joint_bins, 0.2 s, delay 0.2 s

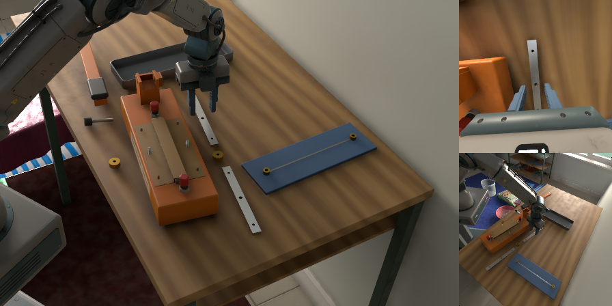R joints 34 45 27 91 -27 50 -46, 600 -165 39, -1 -1 -100, 76 -65 0, 37. Torso joints 451. Base. Camera -327 -757 909, 64 36 -68, 52 -86 4

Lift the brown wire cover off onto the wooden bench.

142 108 133 153 133 122 120 87 128 128 128 128
